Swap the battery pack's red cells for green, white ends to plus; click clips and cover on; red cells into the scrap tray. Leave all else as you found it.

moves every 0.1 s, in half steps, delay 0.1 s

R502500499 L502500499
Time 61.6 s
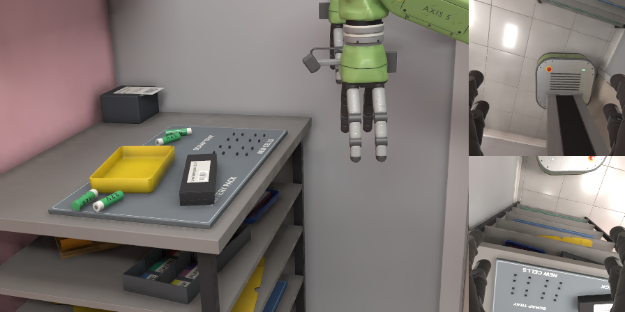C519 R553565556500600500494500400126t518426647i518574647m482574647r482426647e625531561 L547577479500600500506500600126t518574647i518426647m482426647r482574647e619536461

B503502499
B511508495
B523515489
B534522484
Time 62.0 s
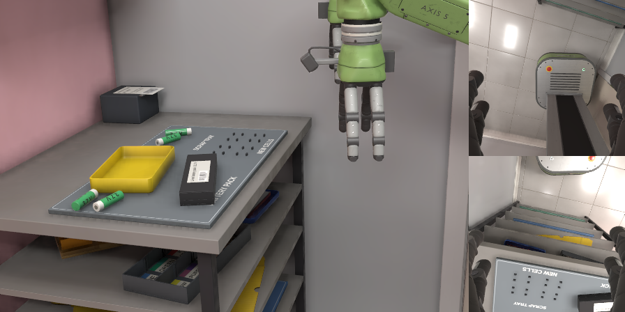C519 R552565556499600500493500400126t518426647i518574647m482574647r482426647e623531560 L545577478499600500507500600126t518574647i518426647m482426647r482574647e617536460

B543528480
B550533478
B554535476
B554535475
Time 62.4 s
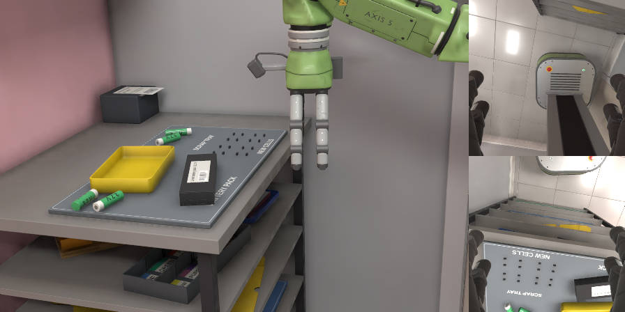C519 R534565549500600500487500401126t518426647i518574647m482574647r482426647e608531551 L523577472500600500513500599126t518574647i518426647m482426647r482574647e597536452

B552533476
R506498504 L506496504 B547530478
B540525481
B530520486
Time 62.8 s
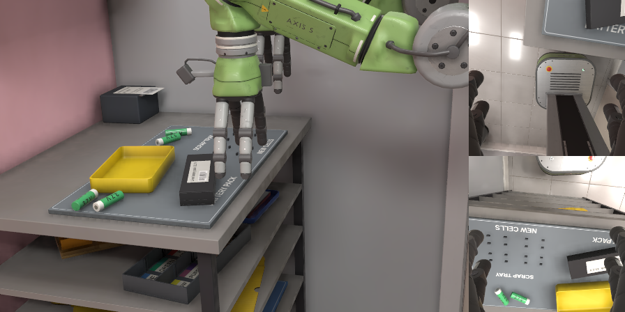C519 R514565544500600500481500402126t518426647i518574647m482574647r482426647e589531540 L498577468500600500520500598126t518574647i518426647m482426647r482574647e570536442

B519513491
B508506496
hold
hold
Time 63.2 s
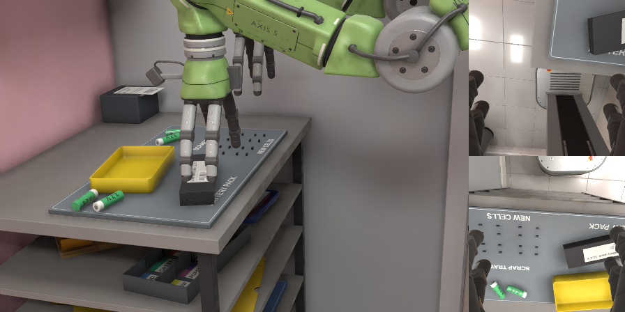C519 R508565542500600500478500402126t518426647i518574647m482574647r482426647e581530536 L490577467500600500522500598126t518574647i518426647m482426647r482574647e559536439

hold
hold
hold
hold
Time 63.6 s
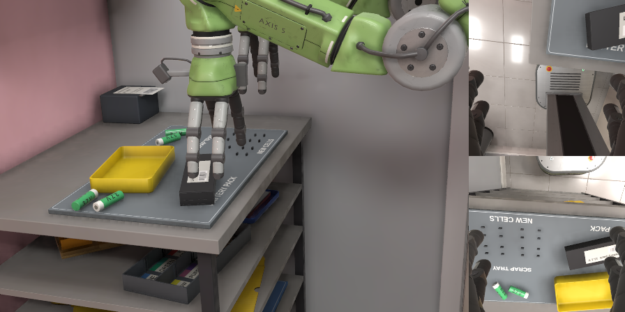C519 R509565543500600500478500402126t518426647i518574647m482574647r482426647e580531536 L491577468500600500522500598126t518574647i518426647m482426647r482574647e559536439

hold
hold
hold
hold
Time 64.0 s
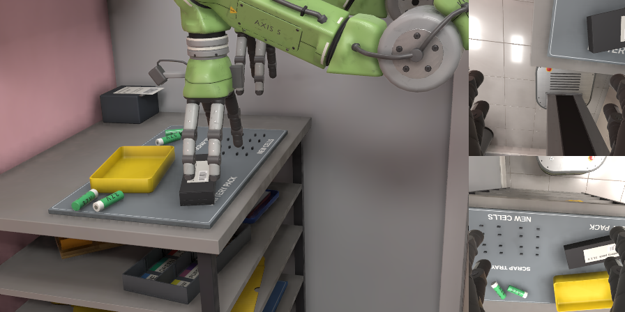C519 R508565543500600500478500402126t518426647i518574647m482574647r482426647e580531536 L490577467500600500522500598126t518574647i518426647m482426647r482574647e558536439

R492500497500486500500t500505500i500495500m500495500r500505500 L499500507500488500500t500494500i500506500m500506500r500494500
R482500493500468500500t500511500i500489500m500489500r500511500 L495500513500472500500t500489500i500511500m500511500r500489500
R468500488500446500500t500512500i500489500m500489500r500511500 L490500522500450500500t500488500i500512500m500512500r500488500
R460500485500426500500t500510499i500489499m500489499r500511499 L487500530500434500500t500491500i500511500m500511500r500489500
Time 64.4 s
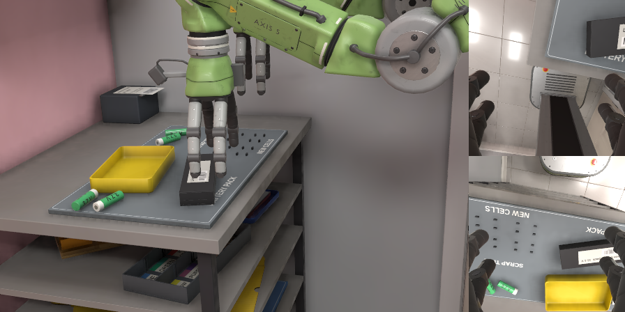C519 R505565542500600500500500400112t518436647i518564647m482564647r482436647e576531537 L489577470500600500502500600112t518564647i518436647m482436647r482564647e556537440

R455498483500414500500t500507500i500489500m500489500r500511500 L486500537500422500500t500494500i500511500m500511500r500489500e473502514
R452498482501410502500t500505500i500489500m500489500r500511500 L486498541500418500500t500495500i500511500m500511500r500489500e473496514
R451498483501408502500t500505500i500488500m500488500r500512500 L486498541501414502500t500495500i500511500m500511500r500489500e472496517
R452500480500408500500t500506500i500489500m500489500r500511500 L486498541501414502500t500493500i500511500m500511500r500489500e473500518
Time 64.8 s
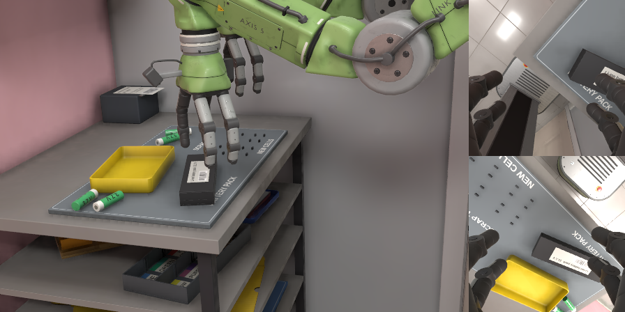C519 R496566538500600500553500415094t518443647i518553647m482553647r482447647e569531537 L486577477500600500453500588094t518557647i518447647m482447647r482553647e552537442

R449500479498408501500t500507500i500490500m500490500r500510500 L485500544501414502500t500492500i500510500m500510500r500490500e471494519
R447504480499408503500t500508500i500495500m500495500r500505500 L484504547500414500500t500492500i500504500m500504500r500496500e470496522
R455514483499412503500t500509500i500496500m500496500r500504500 L486510543502414499500t500492500i500504500m500504500r500496500
R465522485501422502500t500498500e470514496 L488518536503418501500t500499500i500501500m500501500r500499500e483512512
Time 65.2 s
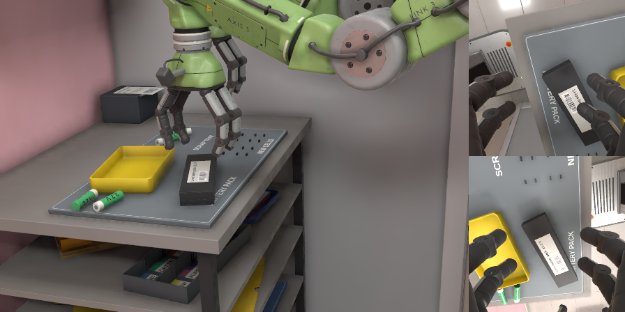C519 R485567534500600500594500467075t518452647i518543647m482543647r482457647e558531536 L483578487500600499410501544075t518548647i518457647m482457647r482543647e545537447

R478524490501446502500t500509499i500481497m500481497r500519497 L492522526501430502500t500492499i500519497m500519497r500481497
R489524494499470503500t500501500i500499500m500499500r500501500 L497522517500448500500t500501500i500501500m500501500r500499500
R498526496499488503500t500504500i500503500m500503500r500497500e500516500 L500522509500472500500t500496500
R499528498t500502500r500492501 L500522504501490502500i500492501m500492501r500508501
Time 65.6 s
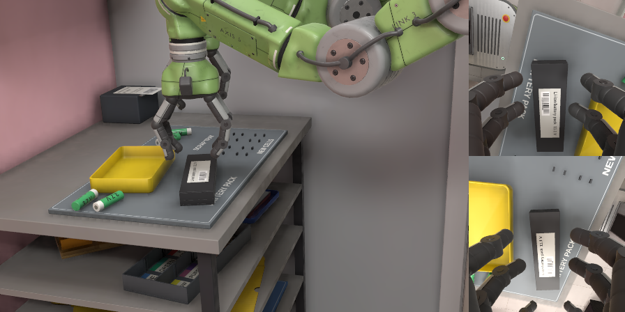C519 R480572532500600500600500501061t518457646i518534646m482534646r482466646e553535536 L480583492500600500400500501062t518543647i518465646m482465646r482535646e542539450

R502536499t500502500r500495500 L501526502
R500544500r500498500e507516501 L501528502
R502550499500500500500 L502532499
R502550499 L502532499
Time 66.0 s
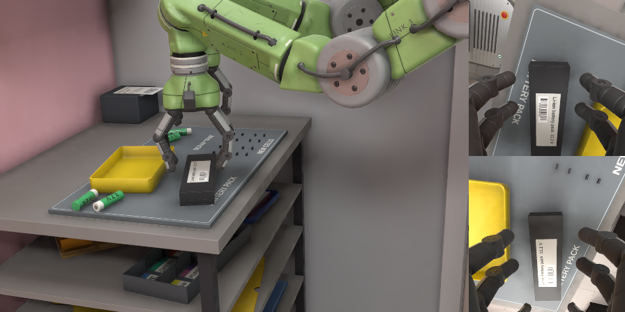C519 R480580532500600500600500501066t518459647i518541646m482541646r482459646e554538536 L480589493500600500400500499066t518541647i518459647m482459647r482541647e542543450

R502546499 L502520499
R503538501 L502506499
R503522501
hold
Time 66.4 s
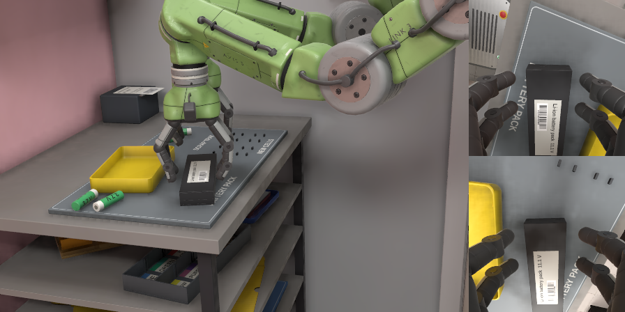C519 R480590532500600500600500501066t518459647i518541646m482541646r482459647e555542536 L480592493500600500400500499066t518541647i518459647m482459647r482541647e542545449

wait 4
R502498499
L504498498
R504498498
hold
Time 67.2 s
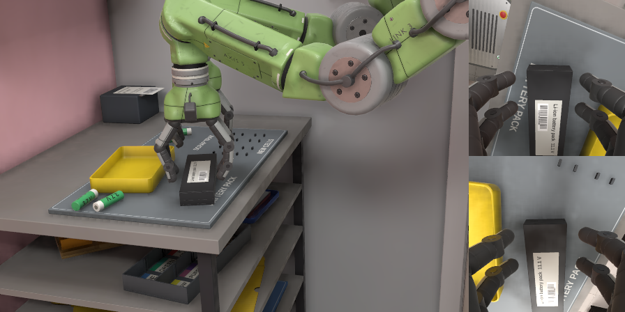C519 R480590532500600500600500501066t518459647i518541646m482541646r482459647e555543536 L481592492500600500400500499066t518541647i518459647m482459647r482541647e543545449

hold
hold
R498508495 L505510506
R496520491 L508518512
R499530492 L507516510
